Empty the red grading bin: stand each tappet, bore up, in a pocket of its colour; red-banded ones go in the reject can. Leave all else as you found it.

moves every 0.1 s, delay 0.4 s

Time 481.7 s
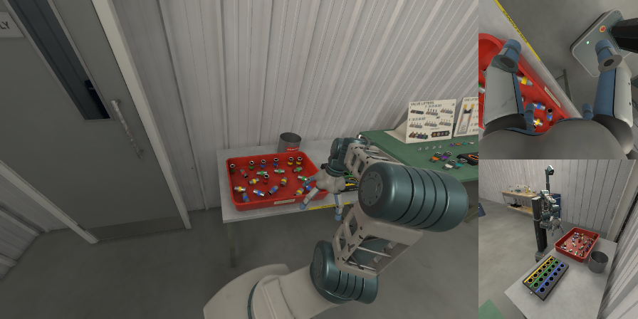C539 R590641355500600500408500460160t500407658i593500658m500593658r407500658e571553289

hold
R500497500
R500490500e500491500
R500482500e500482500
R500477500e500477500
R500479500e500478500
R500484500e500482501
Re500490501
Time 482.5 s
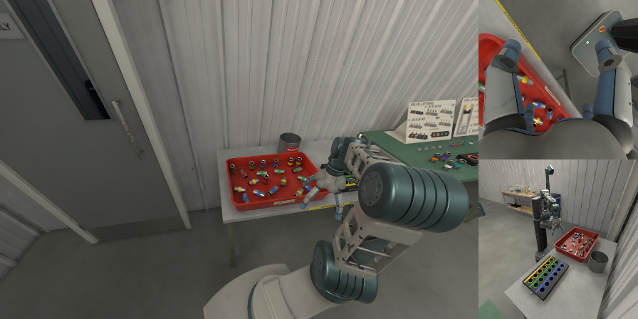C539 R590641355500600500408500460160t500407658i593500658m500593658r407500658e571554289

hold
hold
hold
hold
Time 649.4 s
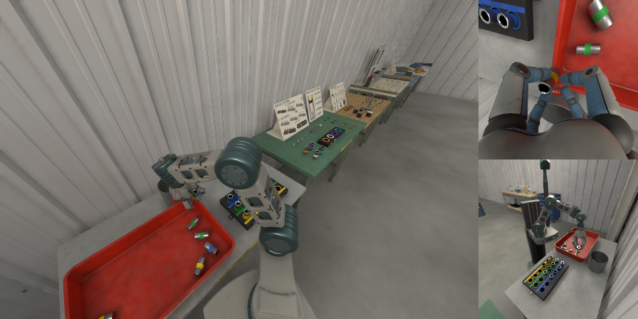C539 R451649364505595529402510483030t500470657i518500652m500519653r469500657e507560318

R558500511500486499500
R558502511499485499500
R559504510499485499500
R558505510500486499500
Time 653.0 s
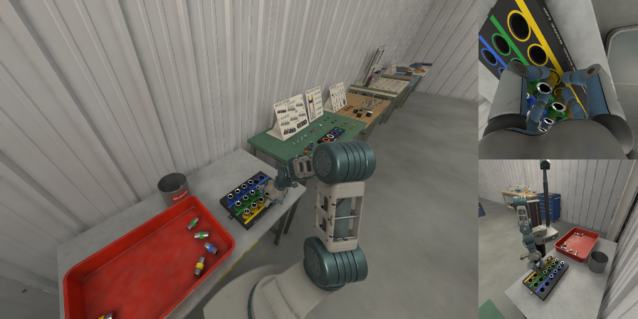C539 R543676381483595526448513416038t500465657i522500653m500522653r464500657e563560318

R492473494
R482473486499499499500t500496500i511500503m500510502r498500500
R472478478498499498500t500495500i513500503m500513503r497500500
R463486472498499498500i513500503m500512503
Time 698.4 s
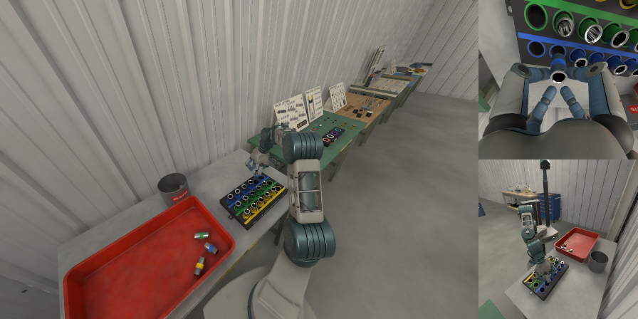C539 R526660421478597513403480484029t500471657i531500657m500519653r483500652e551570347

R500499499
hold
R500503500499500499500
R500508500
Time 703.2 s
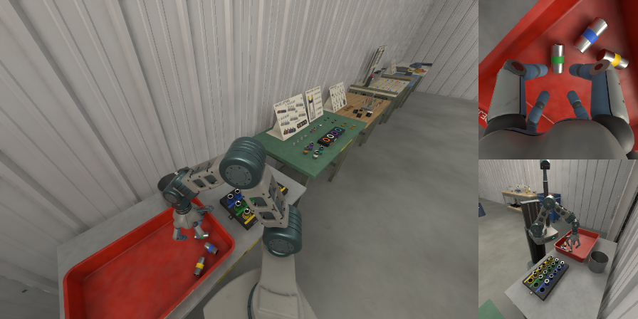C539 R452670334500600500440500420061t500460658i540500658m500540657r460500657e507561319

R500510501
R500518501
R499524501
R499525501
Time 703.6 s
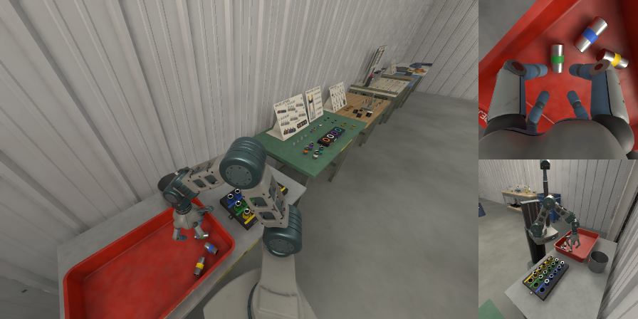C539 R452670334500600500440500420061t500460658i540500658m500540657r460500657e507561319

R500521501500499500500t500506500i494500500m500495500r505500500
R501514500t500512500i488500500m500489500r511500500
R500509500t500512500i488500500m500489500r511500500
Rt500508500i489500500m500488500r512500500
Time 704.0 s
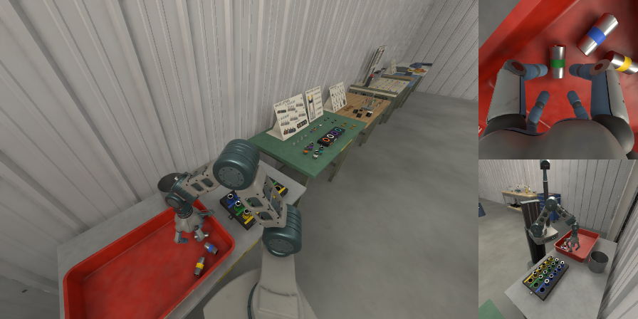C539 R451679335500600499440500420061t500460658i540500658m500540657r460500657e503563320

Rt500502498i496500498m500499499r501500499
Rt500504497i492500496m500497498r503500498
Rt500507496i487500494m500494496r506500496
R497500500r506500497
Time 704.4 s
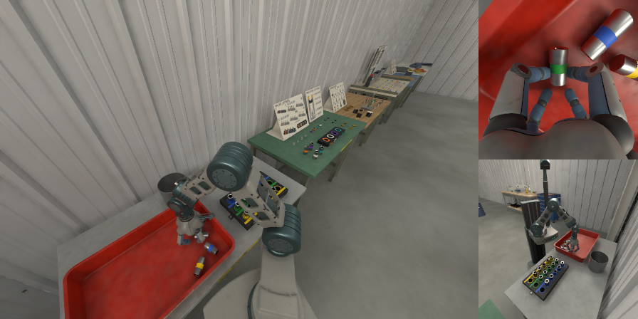C539 R451684335500600499441500420042t500469658i532500658m500530657r470500657e499566321

R494500499i488500495m500496498
R488499498
R483499497
R480499497
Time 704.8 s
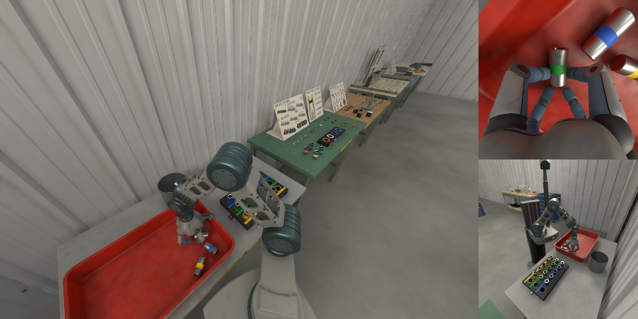C539 R451684335500600500441500420035t500470657i531500658m500524655r476500655e499566321

R481499498t500505499i491500497
R486499498t500502500i497500499
R491499498t500499500i501500500m500501500r499500500
R495500499t500497499i503500500m500503500r496500500
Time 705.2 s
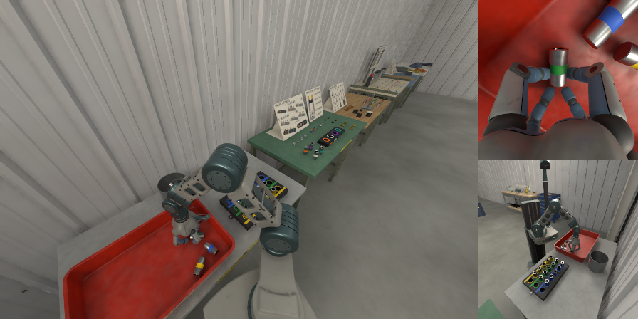C539 R446684334500600499441500420033t500470657i531500657m500522654r478500654e495567321

R499499500t500495499i504500499m500506500r494500500
R502495501500500503500t500492499i507500499m500513502r488500502
R504490501499500506500t500494501i506500500m500513503r488500503
R508482501498500511500t500497501m500511503r490500503
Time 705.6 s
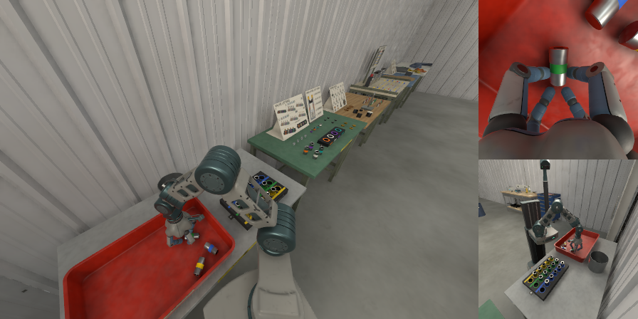C539 R440684333500600499441500419035t500468657i533500658m500522654r478500654e491569321

R511477501498500516500t500498501i502500500m500508502r492500502
R515479502498500518500t500499500
R517486502497500517500i501500500
R514495502498500512500
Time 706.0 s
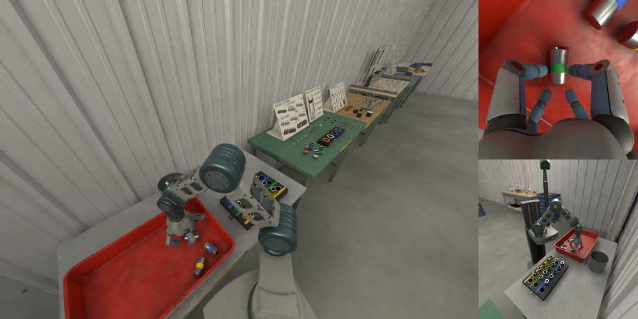C539 R441681333494600499441496420055t500460657i539500657m500534656r466500656e494567321

R509501501499500507500r499500500
R504503500499500504500
hold
hold
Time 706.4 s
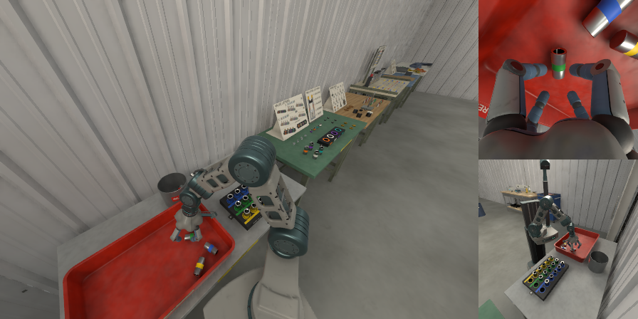C539 R446674334471596496444479420062t500459657i540500657m500540657r460500657e512561321

hold
hold
R500505500
R500510500
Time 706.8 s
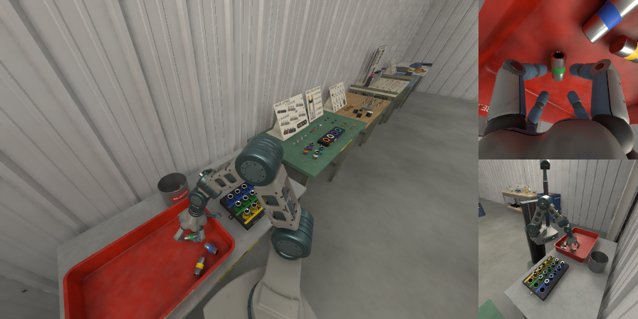C539 R448675334466594495445476420062t500459657i541500657m500540657r460500657e516561321

R501516500500500499500
R501518500t500506500i495500500m500495500r505500500
R501515500t500512500i489500500m500489500r511500500
R500509500t500512500i489500500m500489500r511500500
R500504500t500511500i488500500m500489500r511500500
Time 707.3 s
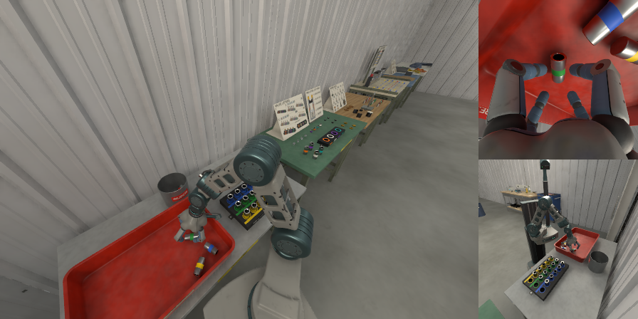C539 R448677334466594495445476420062t500459657i541500657m500540657r459500657e515561321

Rt500500499i498500499m500500499r501500499
Rt500502498i494500497m500498498r503500498
Rt500503497i493500496m500498498
Rt500507498i490500497m500494498r505500498
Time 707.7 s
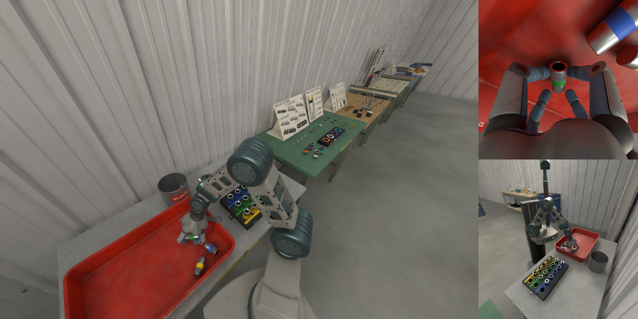C539 R448682334467594495444476420044t500469658i533500658m500532657r468500657e511564323

R500499500
R500495500
R500490500
R500484500500501501500
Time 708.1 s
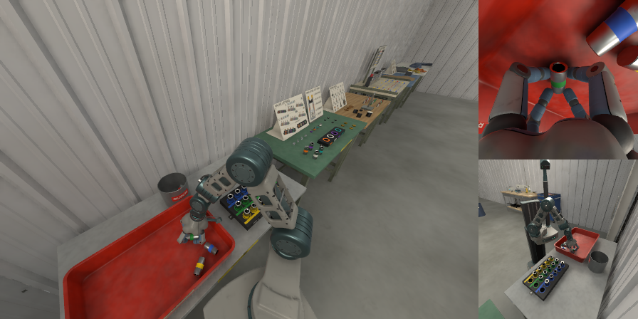C539 R448683334467594495444476420040t500469657i532500657m500528656r472500656e511564323

R500480500500501502500
R501475500499500504500
R501471500499500506500
R501468500499500508500
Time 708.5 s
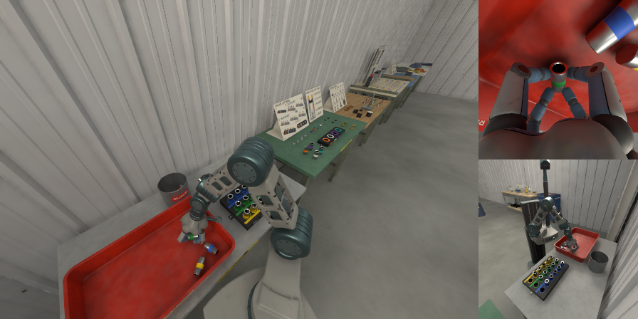C539 R448681334467594495445476420035t500470657i532500658m500524655r476500655e512563323

R500468500499500509500
R500472500498500508500
R500476500498499507500
R500483500499499506500
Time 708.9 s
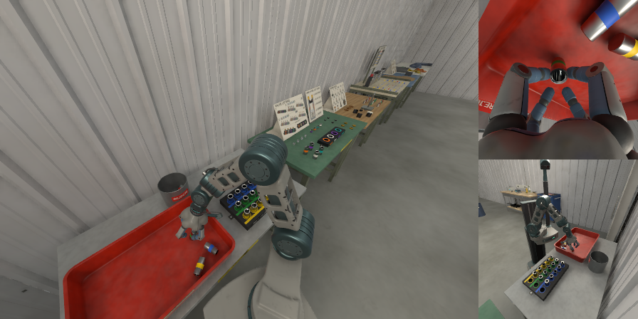C539 R448671334462592495445473421034t500470657i532500658m500523654r476500654e520559320

R501489500500500504500
R500494501
hold
hold
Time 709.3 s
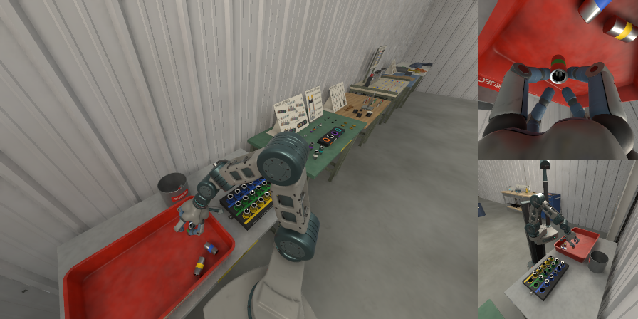C539 R448659334451587493449465421034t500470657i532500658m500523654r476500654e530556317

hold
hold
R506497504t500507497i486501494m500496498r505500498
R513494510499502498500t500508497i484501494m500495498r506500498
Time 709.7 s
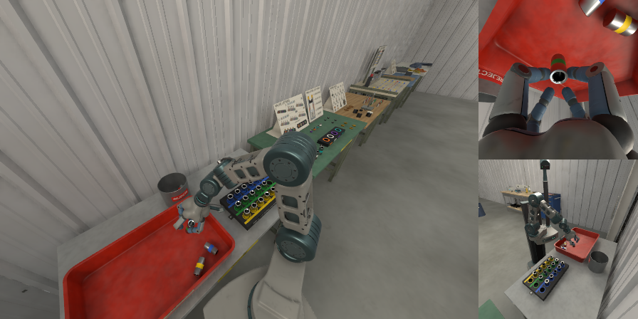C539 R448656334448585493450463421034t500470657i532500658m500523654r476500654e532556316

R523489520498503497500i484501494m500495498
R531486527498504496500i485501494
R538485534498505495500i485501494
R542485536498506494500i485501494
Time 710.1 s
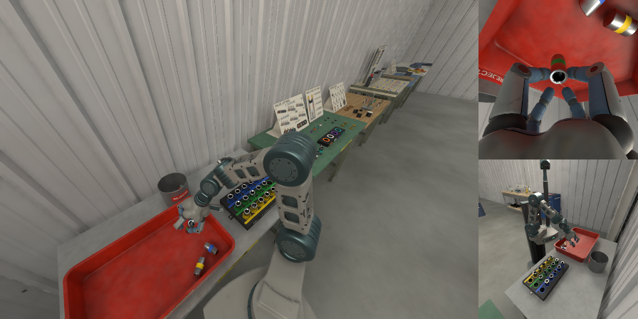C539 R449656335448585493450463421033t500470657i532500658m500523654r477500654e533555316

R543487537498506493500
R544490538499506493500
R544492538499506494500
R544493538498506494500e512505509
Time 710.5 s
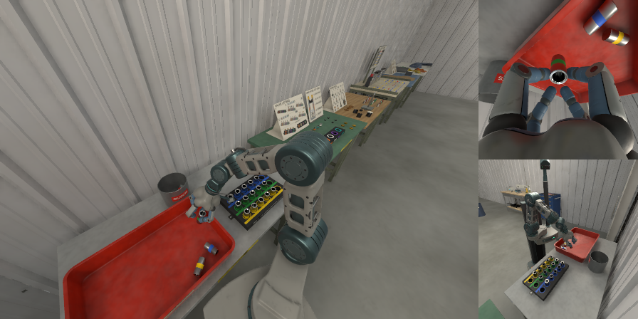C539 R461651345453588493444464425029t500470657i531500657m500518652r482500653e540555315

R544495539498507493500
R544496538499507493500
R543497538500506494500
R544499538500506494500
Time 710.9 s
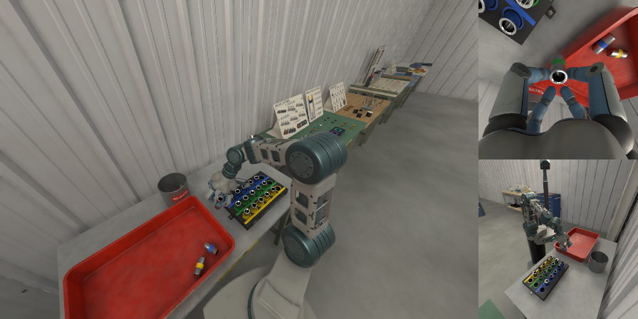C539 R479647361460591495435468431029t500470657i531500657m500518652r482500653e546555316

R545501539499507494500
R543502539499507494500
R543503538500507494500
R543504537500507494500
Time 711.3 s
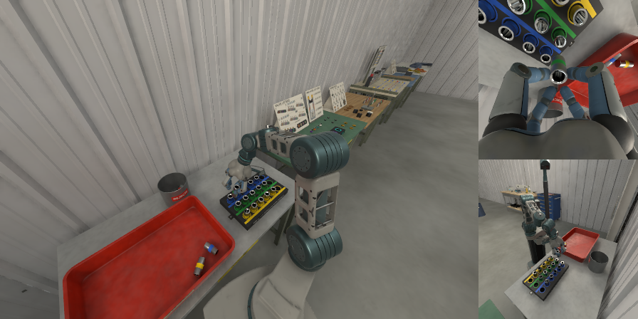C539 R497645377468595497426473438029t500471657i531500657m500518652r482500653e549557322

R543507537500507494500
R542509538501507494500
R541511537501506494500
R539514535501506494500
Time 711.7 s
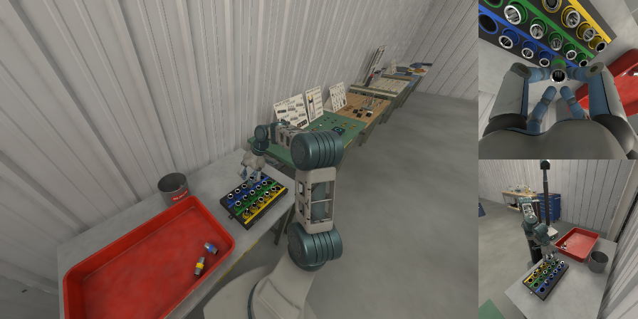C539 R516646393475597498419478446029t500471657i531500657m500518652r482500653e552560330

R531519528501505495500
R522522521501504496500
R511524511e503513511
R504524505
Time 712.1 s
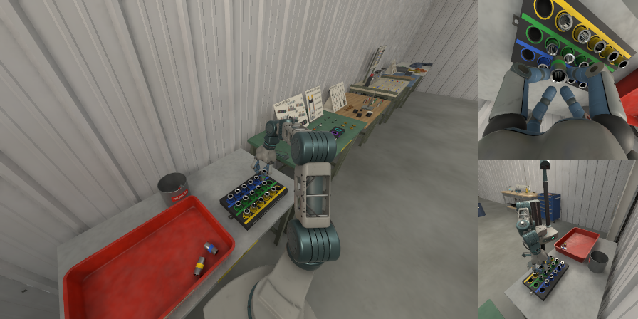C539 R534649409483598500412485454029t500471657i531500657m500518652r482500653e555566341

R500519501
R499512500
R498505500
hold
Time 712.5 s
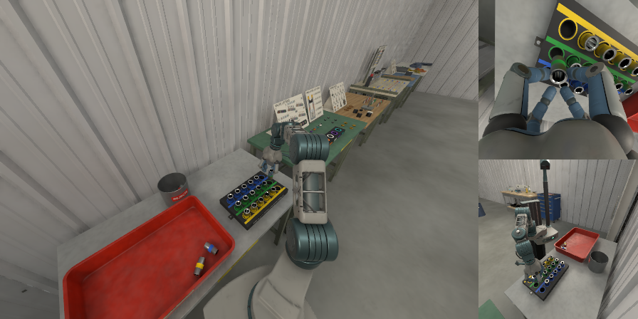C539 R544658418487599501409489459029t500471657i531500657m500518652r482500653e557573349

hold
R500505499501501498500
R500509499
R500510499501500498500
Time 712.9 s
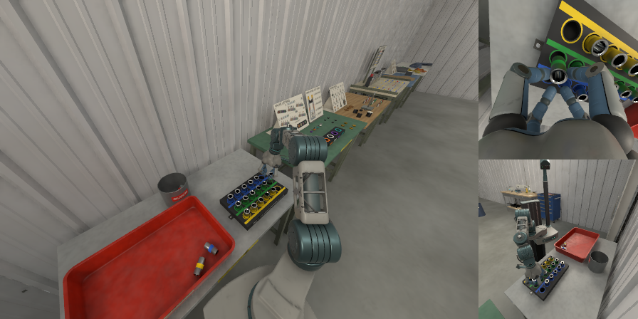C539 R544665418488599502409489459029t500471657i531500657m500518652r482500653e557575350

R500509500
R500510500
R500512500t500506498i488501496
R500511500t500502500i496500499
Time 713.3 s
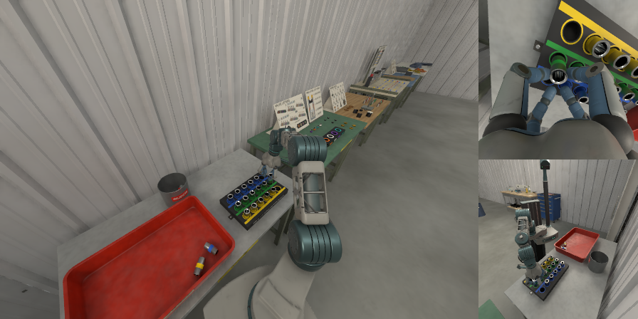C539 R544667418489599503409491460029t500471657i531500657m500518652r482500653e556575350

R500509499t500499500i501500500m500501500r499500500
R500505500t500497499i503500499m500503500r497500500
Rt500495499i504500499m500506500r494500500
Rt500494500i505500500m500512503r488500503
